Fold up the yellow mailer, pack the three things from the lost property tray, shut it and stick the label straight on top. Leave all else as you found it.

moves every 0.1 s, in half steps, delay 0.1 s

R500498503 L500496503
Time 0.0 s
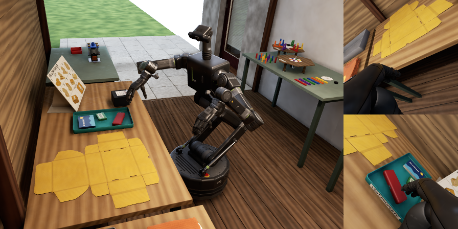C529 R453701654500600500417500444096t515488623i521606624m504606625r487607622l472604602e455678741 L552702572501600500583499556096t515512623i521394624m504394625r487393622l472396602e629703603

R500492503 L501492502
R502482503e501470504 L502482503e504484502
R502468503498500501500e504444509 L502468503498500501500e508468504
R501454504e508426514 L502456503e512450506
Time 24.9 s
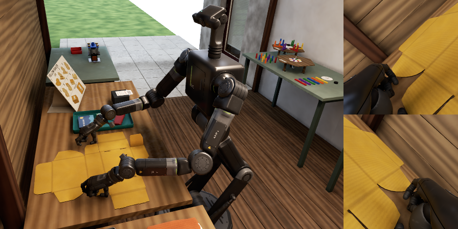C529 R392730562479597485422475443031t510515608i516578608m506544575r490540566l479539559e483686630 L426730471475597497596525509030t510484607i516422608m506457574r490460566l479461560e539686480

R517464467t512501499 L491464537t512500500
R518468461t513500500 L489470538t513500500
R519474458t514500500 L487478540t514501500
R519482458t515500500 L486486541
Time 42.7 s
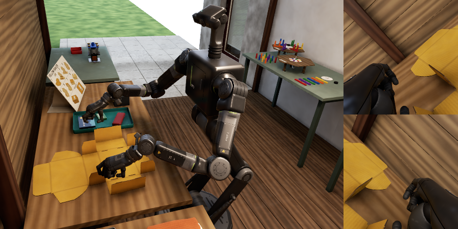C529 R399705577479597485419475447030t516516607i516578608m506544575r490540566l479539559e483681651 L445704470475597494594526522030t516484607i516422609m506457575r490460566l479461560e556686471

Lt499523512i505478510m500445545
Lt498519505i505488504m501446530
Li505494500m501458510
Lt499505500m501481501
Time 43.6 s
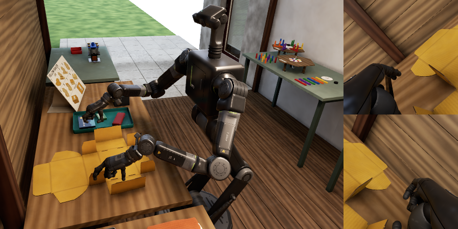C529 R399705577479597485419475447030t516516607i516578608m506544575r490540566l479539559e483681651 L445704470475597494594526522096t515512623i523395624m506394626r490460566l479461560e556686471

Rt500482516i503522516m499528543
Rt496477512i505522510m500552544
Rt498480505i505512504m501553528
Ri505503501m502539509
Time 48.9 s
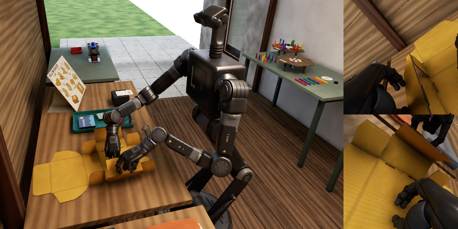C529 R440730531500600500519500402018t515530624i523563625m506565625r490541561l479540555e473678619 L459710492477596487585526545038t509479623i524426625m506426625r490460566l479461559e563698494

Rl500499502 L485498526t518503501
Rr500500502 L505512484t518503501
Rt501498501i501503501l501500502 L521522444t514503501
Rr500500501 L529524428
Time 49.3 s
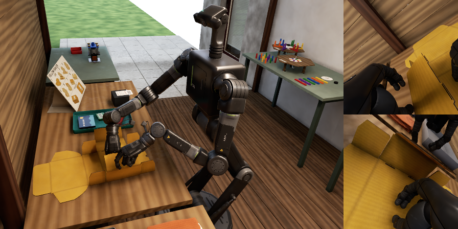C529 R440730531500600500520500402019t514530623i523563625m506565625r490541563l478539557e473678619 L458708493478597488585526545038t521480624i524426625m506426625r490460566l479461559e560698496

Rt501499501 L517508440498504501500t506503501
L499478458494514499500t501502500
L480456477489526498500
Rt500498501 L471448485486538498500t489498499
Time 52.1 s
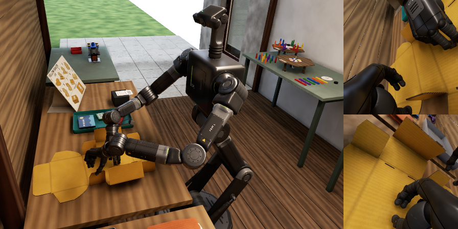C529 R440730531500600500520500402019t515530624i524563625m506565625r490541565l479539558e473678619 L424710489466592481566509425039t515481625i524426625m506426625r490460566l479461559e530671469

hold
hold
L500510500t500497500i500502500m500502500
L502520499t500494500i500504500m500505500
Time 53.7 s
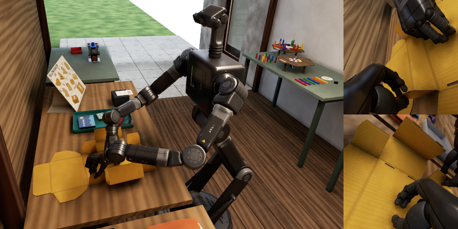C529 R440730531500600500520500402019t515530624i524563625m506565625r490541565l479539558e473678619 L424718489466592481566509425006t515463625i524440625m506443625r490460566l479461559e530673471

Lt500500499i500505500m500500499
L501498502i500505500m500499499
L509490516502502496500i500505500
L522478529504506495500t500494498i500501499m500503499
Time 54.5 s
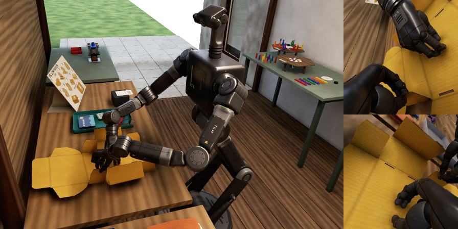C529 R440730531500600500520500402019t515530624i524563625m506565625r490541565l479539558e473678619 L431714494469594486562509422000t512459623i523448624m506444625r490460564l478461558e534673468

L550506523507508492500i497509496r500500497l501499497
L551512521506508491500t509479491
L550520523506508491500r500500497l500500498
L550526523506508491500r500500497l500500498
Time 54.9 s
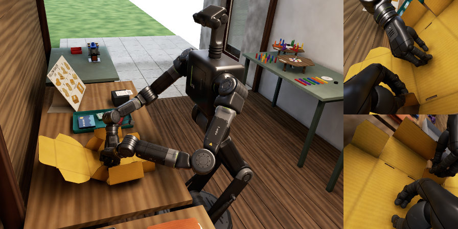C529 R440730531500600500520500402019t516530624i524563625m506565625r490541565l479539558e473678619 L440715498472595490558509419000t510458623i522448624m506444625r490460561l479460555e539675466

L544534522506508491500
L538538517504506492500t511478491i499511495r500499497l500499498
L526530511
hold
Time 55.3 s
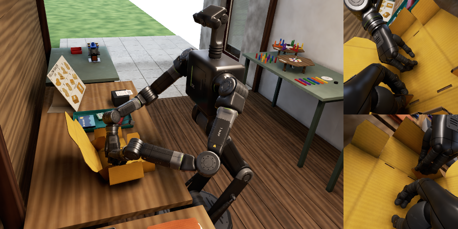C529 R440730531500600500519500402019t515530624i524563625m506565625r490541565l479539558e473678619 L448720502476597494555509417000t512458623i523448625m506445624r490460558l479460553e544676465

Lt510478490i497511495m500512495r499499499l500499499
hold
hold
Lt510478490m498512494r500498499
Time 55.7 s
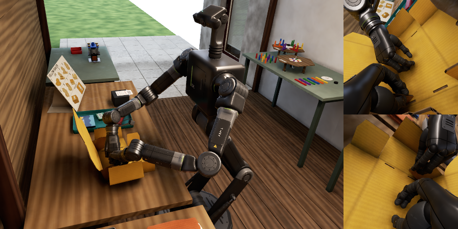C529 R440730531500600500519500402019t515530624i524563625m506565625r490541565l479539558e473678619 L448721502476597494555509417000t513458624i524448624m508445625r490459557l478458551e545677465

L497500500t505488496i498506498m498506497r500499500
L488490497500498500500t499500500i500501500m499500500r500501500
L481480494498496501500t500501500i500499500m500499500
L477474492497496502500t500502500i500498500m501499500r500501500
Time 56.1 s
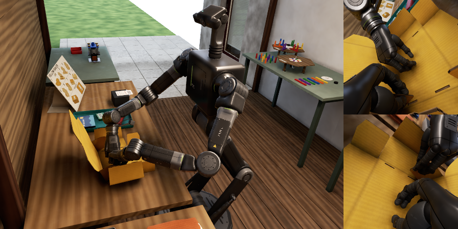C529 R440730531500600500519500402019t515530624i524563625m506565625r490541565l479539558e473678619 L447719501476597494556509417000t511460624i524447625m507444625r490459557l478458551e545677465

L473470491497496502500t501502500i500497500m501498500
L465466487496494505500t501502500i500497500m500497500
L474452489498492504500t502509500i500491500m500492500r500500502l501502502
L500430500t502514500i500486500m499487500r500501506l501503503
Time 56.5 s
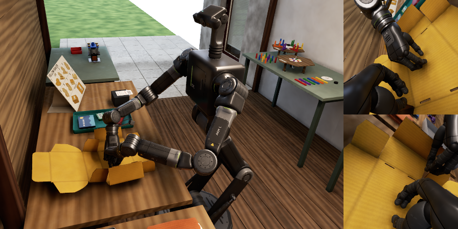C529 R440730531500600500519500402019t515530624i524563625m506565625r490541565l479539558e473678619 L442713499474596491558509419004t512462624i524444625m508442625r490459557l478458551e541675465

L535428513502494499500t502514500i500486500m499488500r500500505l500502505
L565450526502494496500r500500503
L585480536504494495500r500500502l500500503
L591494537504494495500r500500502
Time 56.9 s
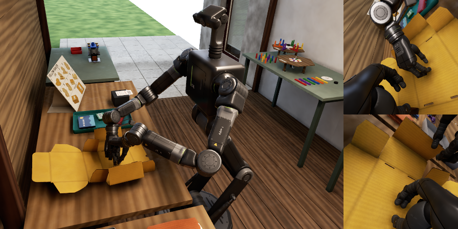C529 R440730531500600500519500402019t515530624i524563625m506565625r490541565l479539558e473678619 L450702502475596491562509422032t514476624i524430625m507429625r490460562l478461556e544672461

L593500537504494495500l501500502
L592502538504494495500r500500502
L593506540505496496500r500500502l501500502
L589508538505496496500r500500502
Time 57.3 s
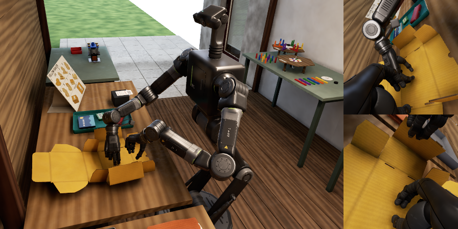C529 R440730531500600500519500402019t515530624i524563625m506565625r490541565l479539558e473678619 L469702510478597492565509425033t514477624i524429625m507429625r490460564l479461558e557674458

L581526531504494495500l500500501
L565552523504494495500
L542556513504496495500
L518534504
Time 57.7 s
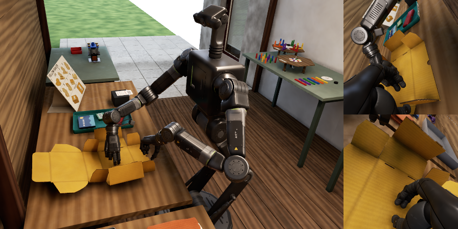C529 R440730531500600500519500402019t515530624i523563625m506565625r490541565l479539558e473678619 L484709515481598494568509427033t514478624i524429625m507428625r490460566l479461560e571675457

L503510500
hold
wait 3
L496500501
hold
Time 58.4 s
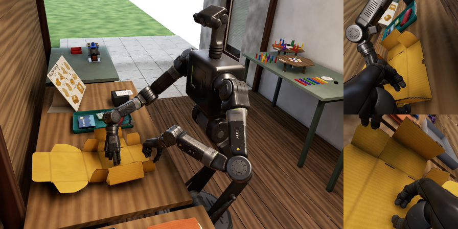C529 R440730531500600500519500402019t515530624i523563625m506565625r490541565l479539558e473678619 L486711515482598494568509428033t514478624i524429625m507428625r490460566l479461560e574675458

hold
hold
L499510498t501496500i500503500m500505500
L499520498
L500528497m500505500
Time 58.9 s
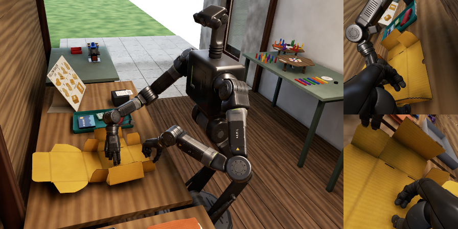C529 R440730531500600500519500402019t515530624i523563625m506565625r490541565l479539558e473678619 L485712515481598495568509428032t514477624i524430625m507429625r490460566l479461560e574675458

L499528498t500497501i500503501m500505500
L499528498i500503501m500505500
L499526498t500497500i500504500m500505500
L499516498t500495500i500506500m500505500
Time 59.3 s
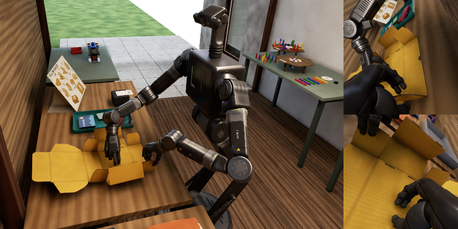C529 R440730531500600500519500402019t515530624i523563625m506565625r490541565l479539558e473678619 L486718515482598495568509428023t515473625i524433626m507436625r490460566l479461560e575676459

Lt500495500i500506500m500505500
Lt500496500i500505500m500505500
Lt500495500i500506500m500505500
Lt500495500i500506500m500505500
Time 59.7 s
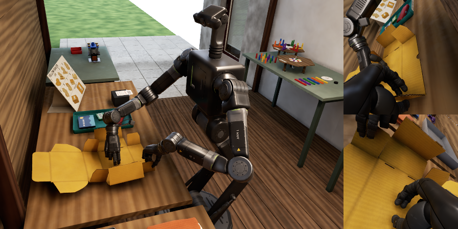C529 R440730531500600500519500402019t515530624i523563625m506565625r490541565l479539558e473678619 L486720515482598494568509428012t515468625i524440626m507442625r490460566l479461560e576677459

Lt500495500i500506500m500505500
Lt500499500i500506500m500501500
Lt501493498i499503499m499503498
Lt502482493i498506496m499508495r500500498l500499498
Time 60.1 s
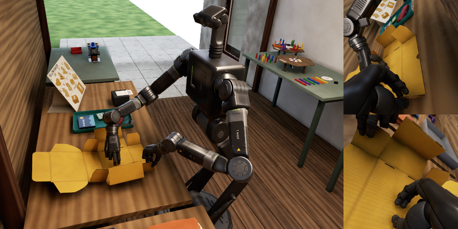C529 R440730531500600500519500402019t515530624i523563625m506565625r490541565l479539558e473678619 L486720515482598495568509428004t515465625i524446626m507445626r490460566l479461560e576677459

Lt503473488i497510494m499513492r500500497l501500497
Lt503473488i498509495m499515492l501499497
Lt504475489r500500497l501499497
Lr500500497
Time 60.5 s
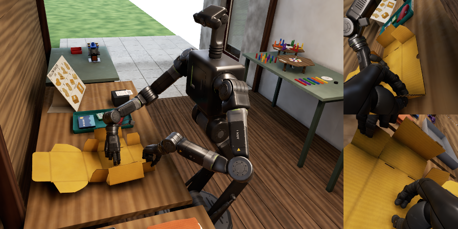C529 R440730531500600500519500402019t515530624i523563625m506565625r490541565l479539558e473678619 L486720515481598495568509427000t515461624i523450623m509446625r490460563l479461557e576677459

L496496501l500500498
L480486503m496515492r500500497l500500498
L462476503
L451476495r500499497l500499498
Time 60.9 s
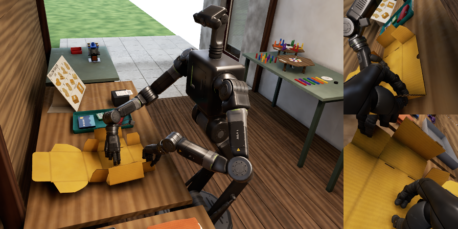C529 R440730531500600500519500402019t515530624i523563625m506565625r490541565l479539558e473678619 L485719515482598495568509427000t515461624i523450623m507445625r490460560l479460554e575677459

L447482483t507474488i498505498l500499498
L445488477
L444492475m504517490r500499498l500499498
L442500476
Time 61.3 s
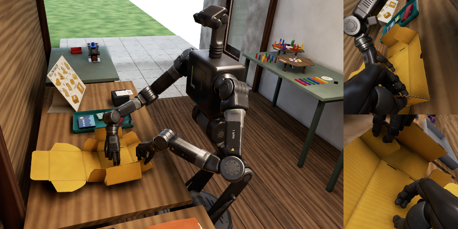C529 R440730531500600500519500402019t513530623i523564625m506565625r490541565l479539558e473678619 L477715513483598495568508427000t512462624i522453623m501445626r490459557l478459552e567677460

L442508476
L445516477t505476489i499507496r499499499
L449524476
L453530478
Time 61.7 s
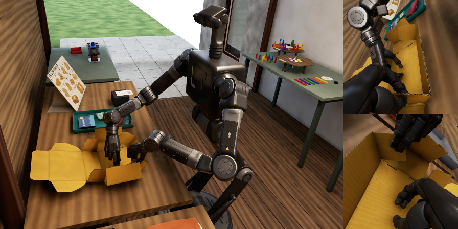C529 R440730531500600500519500402019t512530623i523564625m506565625r490541565l479539558e473678619 L467715509482598495568509427000t513460623i522451623m510445626r490458556l478458551e559677461

L458534481
L473526488498500501500
Lt509477490i498506498m495518489
hold
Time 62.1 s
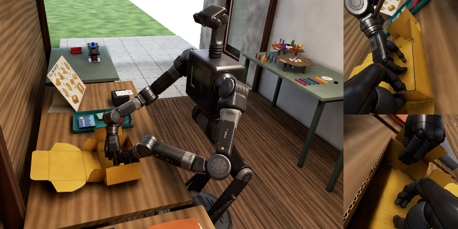C529 R440730531500600500519500402019t512530623i524564625m506565625r490541565l479539558e473678619 L460720506482598495568509427000t512460623i523451623m510445626r490457556l478458551e555678463

hold
R500478507m500501501
R496434511500500500500t503496501i500504501m500502501l500500501 Lt511477490
R482396519495502506500t501495500i500504500m500503500r500500501 L497504500
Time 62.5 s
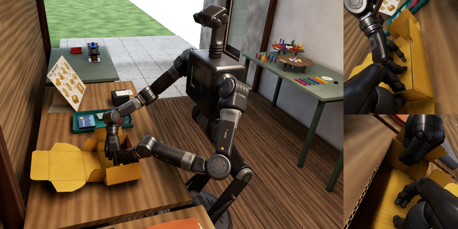C529 R440730532501600501520501402021t514529624i524565625m506566625r490541565l479539558e473678620 L459720506482598495568509427000t511460623i522451623m507445626r490457556l478458551e555678463

R474394535493502510500t500496500m500503500
R459406546493502510500
R443422548493502510500
R420450543492502513500 Lt512477490i499507497
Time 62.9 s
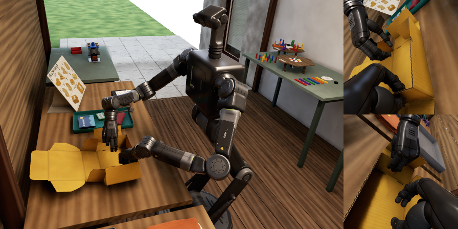C529 R435710537495600497519498402029t515525624i524569625m506569625r490541566l479539559e468673628 L459720506482598495568509427000t512460623i522450623m507446626r490457556l478458551e555678463

R402474539492502513500
R394490535492502513500
R394496532492502513500
R409514529492502513500
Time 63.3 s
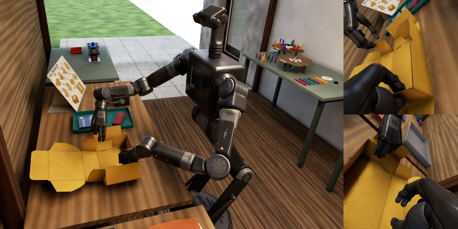C529 R417703545486599492517494402029t515525624i524569625m506569625r490541566l479539559e465668631 L459720506481598495568509427000t512460623i522451623m507446626r490457556l478458551e555678463

R424530525494504512500 Lt513476490m498519488
R456528515496502508500
hold
hold
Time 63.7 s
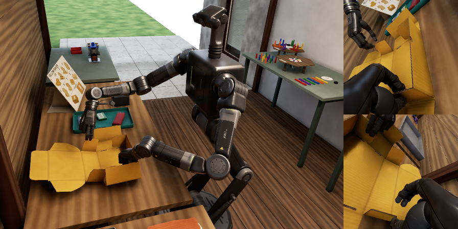C529 R401707550479597488516492402029t515525624i524569625m506569625r490541566l479539559e463666628 L459720506482598495568509427000t512460623i522451623m506446626r490457556l478458551e555678463

hold
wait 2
Lt514476489
R500498503
hold
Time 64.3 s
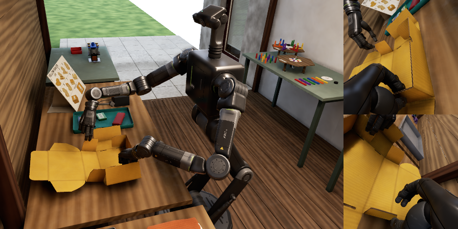C529 R401707550478597488516492402029t515525624i524569625m506569625r490541566l479539559e463666628 L459720506481598495568509427000t512461623i522451623m506446625r490457556l478458551e555678463

hold
hold
hold
R497508500t500506500i500495500m500495500
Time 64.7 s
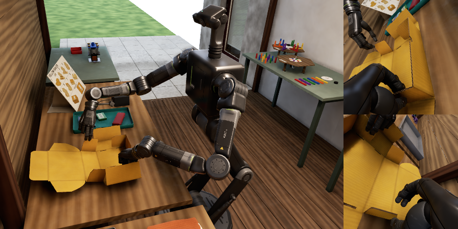C529 R401707550478597488516492402029t515525624i524569625m506569625r490541566l479539559e463666628 L459720506481598495568509427000t513461623i522450623m506446625r490457556l478458551e555678463

R492518499498498501500
R492528499i500495500m500495500
R496532501t500504500i500495500m500495500
R500536500t500504500i500495500m500495500
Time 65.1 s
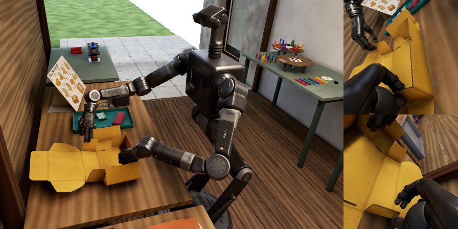C529 R399712550478597487517491402019t515530624i524564625m506564625r490541566l479539559e463666626 L459720506481598495568509427000t513461623i522450623m506446625r490457556l478458551e555678463

R503534500i500495500m500495500 Lt515476489m499519487
R501522502t500504500i500495500m500494500
Rt500504500i500495500m500495500
Rt500504500i500495500m500494500
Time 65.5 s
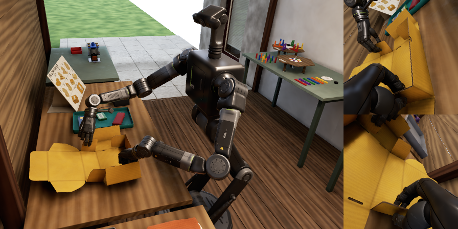C529 R399718550478597487517491402008t515534624i524558626m506558626r490541566l479539559e464668624 L459720506481598495568509427000t513461623i522450624m505446625r490457556l478458551e554678462

Rt500504500i500494500m500494500
Rt500501500i500497500m500499500
Rt501511496i499496498m499495497r500500499l500500499
Rt503521491i498492496m499491494r500500497l500500497
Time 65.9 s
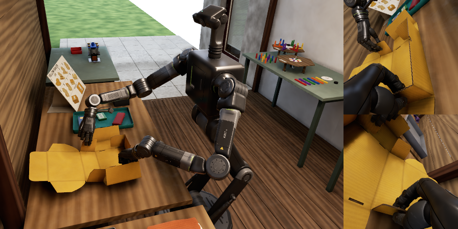C529 R399717550478597487517491402002t515536625i524552626m507555626r490541566l479539559e464668624 L459720506481598495568509427000t513461623i522450624m505447625r490457556l478458551e554678462

Rt504527487i497490494m499486491
Rt504525489r500500497
Ri497490495m498485492r500500497l501501498
Rl501501498
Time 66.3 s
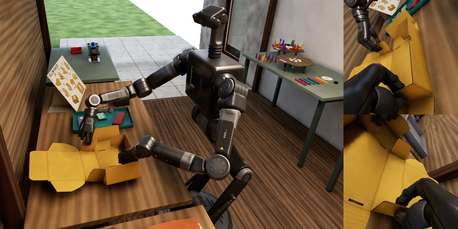C529 R399718550478597487518491402000t515540623i523551624m509554625r490541562l479539556e464668624 L459720506481598495568509427000t514461623i522450624m505447624r490457556l478458551e554678462

R504496502500500503500r499500497l501501498
R515496504496502515500r499500497l500500498
R529496505495504529500
R538498511493504538500m496485492r500501497l500500498
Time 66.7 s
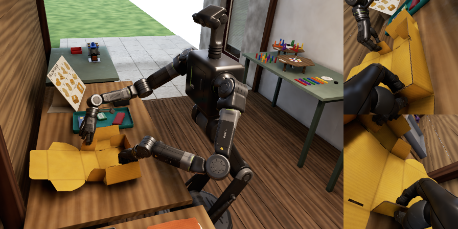C529 R401717550472595486517491402000t515540623i522551624m509554625r490541559l479540554e465669626 L459720506481598495568509427000t514461624i522450624m505447624r490457556l478458551e555678462

R541498514492502539500 Lm500517489
R539502515492502539500
R538504514491504537500t506524489r500501499l500501499
R535506513
